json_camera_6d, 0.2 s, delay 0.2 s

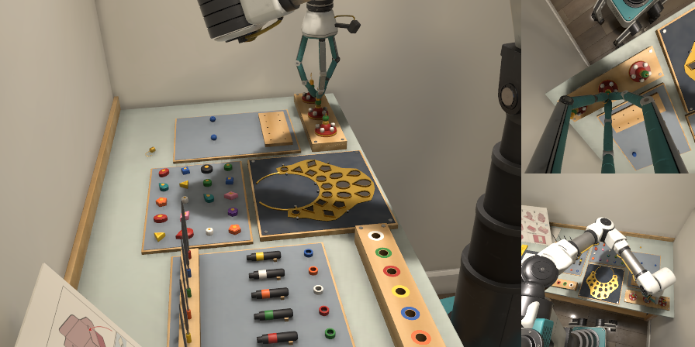R 139 -195 1398, 4 85 53, -81 33 -48, 1, tips 0 -7 200, 6 3 200, -6 4 200. Base. Camera 658, -4 -85 -53
{"arm": {"position": [0.139, -0.195, 1.398], "rotation": [0.583, 0.414, -0.699, -0.812, 0.335, -0.479], "gripper": 0.001, "thumb": [0.000, -0.007, 0.200], "index": [0.006, 0.003, 0.200], "middle": [-0.006, 0.004, 0.200]}, "base": [0.000, 0.000, 0.000]}

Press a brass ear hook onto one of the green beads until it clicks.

{"arm": {"position": [0.139, -0.183, 1.402], "rotation": [0.583, 0.405, -0.705, -0.812, 0.331, -0.482], "gripper": 0.000, "thumb": [0.000, -0.006, 0.200], "index": [0.004, 0.003, 0.200], "middle": [-0.004, 0.001, 0.199]}, "base": [0.000, 0.000, 0.000]}
